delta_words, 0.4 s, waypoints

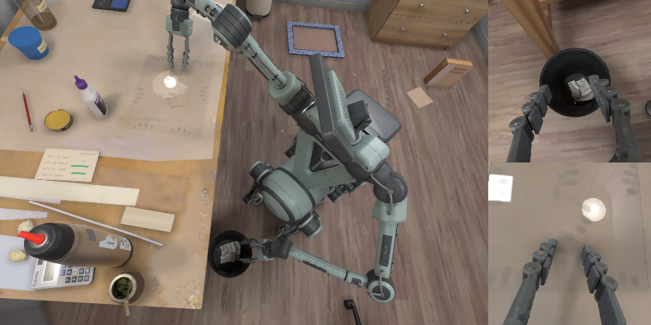R -197 758 734, -13 84 -52, -97 0 24, 40. L 103 1208 75, -57 82 1, 2 0 100, 61. Camera 1682, 8 92 39, 100 -8 0

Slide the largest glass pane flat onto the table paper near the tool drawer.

R right 2 up 33 away 12 tipaway 0 open 40 L right 0 tipaway 0
